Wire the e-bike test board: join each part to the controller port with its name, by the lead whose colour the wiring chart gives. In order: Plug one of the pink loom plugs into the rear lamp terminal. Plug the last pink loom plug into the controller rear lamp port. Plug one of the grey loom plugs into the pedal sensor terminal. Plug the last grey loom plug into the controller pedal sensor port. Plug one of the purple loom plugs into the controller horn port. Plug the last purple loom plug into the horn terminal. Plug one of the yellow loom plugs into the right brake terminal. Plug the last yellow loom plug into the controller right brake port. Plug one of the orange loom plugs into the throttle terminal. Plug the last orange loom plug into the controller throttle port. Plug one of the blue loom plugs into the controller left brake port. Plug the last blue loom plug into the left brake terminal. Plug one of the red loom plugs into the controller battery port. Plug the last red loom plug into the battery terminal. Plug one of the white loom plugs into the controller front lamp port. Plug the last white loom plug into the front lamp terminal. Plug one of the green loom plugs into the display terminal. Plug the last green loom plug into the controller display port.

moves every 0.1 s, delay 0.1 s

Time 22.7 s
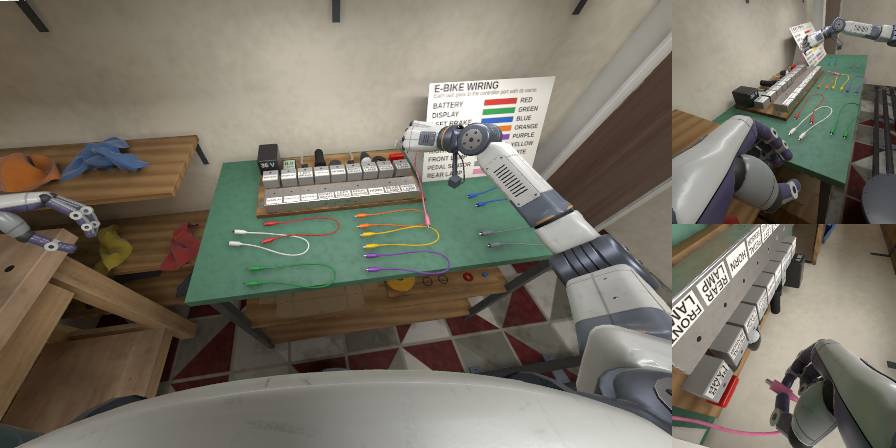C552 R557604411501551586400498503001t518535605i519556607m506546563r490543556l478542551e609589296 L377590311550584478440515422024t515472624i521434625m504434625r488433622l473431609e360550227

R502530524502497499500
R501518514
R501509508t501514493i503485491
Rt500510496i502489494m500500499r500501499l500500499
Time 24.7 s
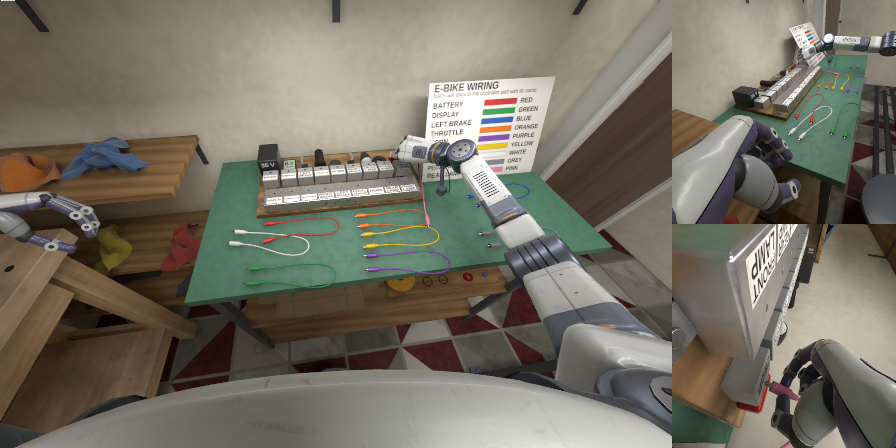C552 R557616420495550587401489500001t517535606i520556608m506546562r490544555l478542550e598596301 L377590311550584478440515422024t515472624i521434625m504434625r488433622l473431609e360550228

Rt503510495i501489493m500500501r500499501l500500501
Rt503512494i501487492
Rt504514493i502486491
Rt504516491i502484489
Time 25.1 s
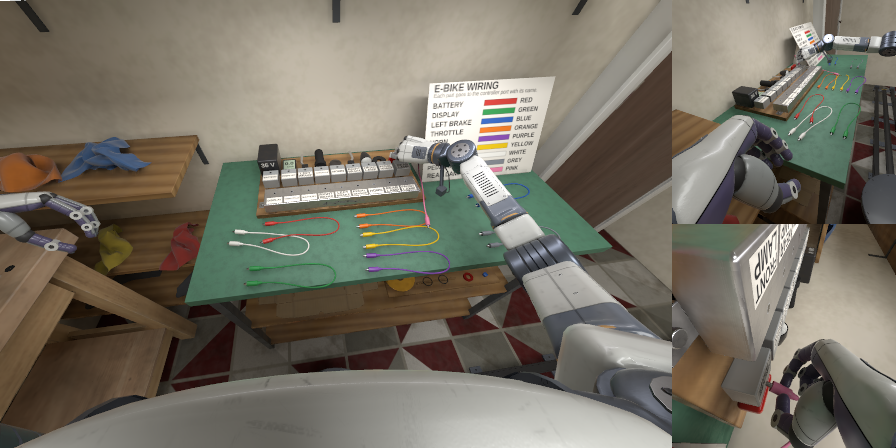C552 R557617420495550587401489500001t517535606i520556608m506546563r490543556l478542551e598596301 L377590311550584478440515422024t515472624i521434625m504434625r488433622l473431609e360550228

R501504499t504519489i503482487
R500506498
R500508496
R499510495
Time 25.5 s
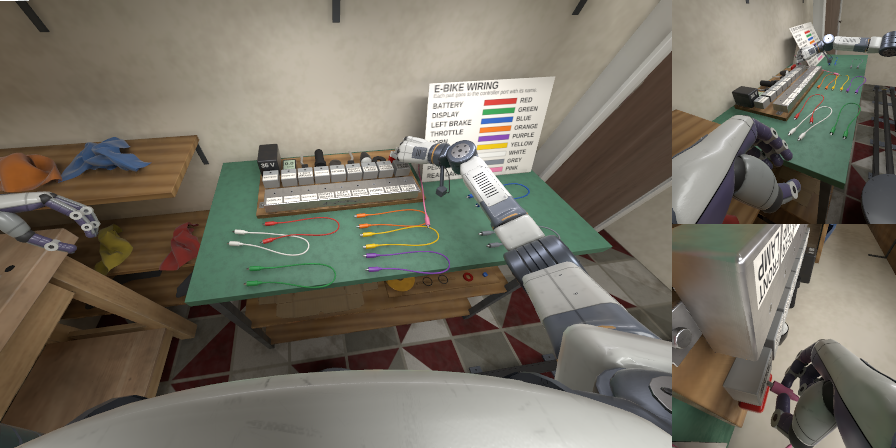C552 R557617420495549587401489500001t517535605i519556608m506546563r490543556l478542551e598596300 L377590311550584478440515422024t515472624i521434625m504434625r488433622l473431609e360550228

R500511495
R500511495
R500512495
R500513495
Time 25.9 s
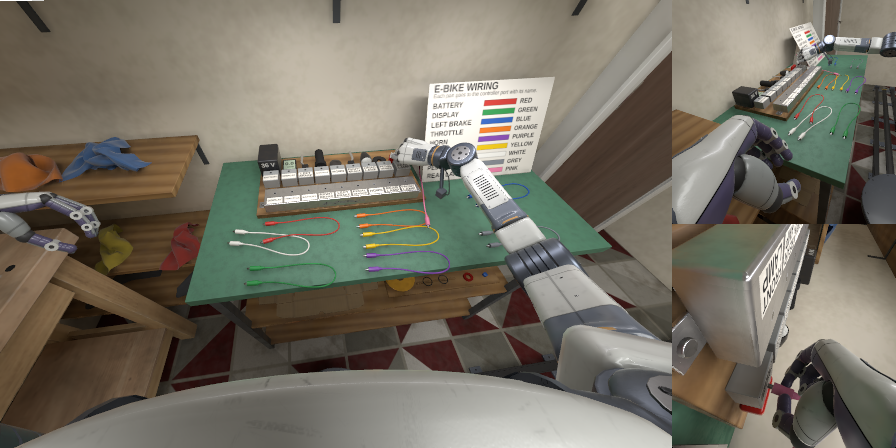C552 R557617419495549587401489500001t516535606i519556608m506546563r490543556l478542551e599597300 L377590311550584478440515422024t515472624i521434625m504434625r488433622l473431609e360550228

R500512495
R500512496
R500512496
R501513497
